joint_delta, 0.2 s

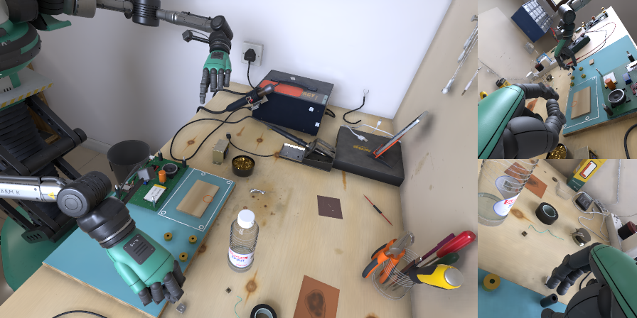R joints 65 21 -46 55 27 -57 33, 734 -218 42, 7 -2 -100, 99 -12 7, 23, tips 15 28 124, 23 66 125, 7 66 125, -10 40 66, -22 39 59. L joints 69 61 -58 80 126 -61 -67, 577 248 168, 14 -33 -93, -34 87 -36, 0, tips 32 -78 95, 29 -110 121, 6 -41 64, -10 -37 59, -22 -37 54. Torso joints 218. Base. Camera 926 -399 558, -27 72 -64, 91 41 7

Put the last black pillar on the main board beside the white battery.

R500499500499500501500499t500501500i500498500m500498500r500500500l500500500 Lt500500499i500500500m500500500r500500500l500500501 B500500500
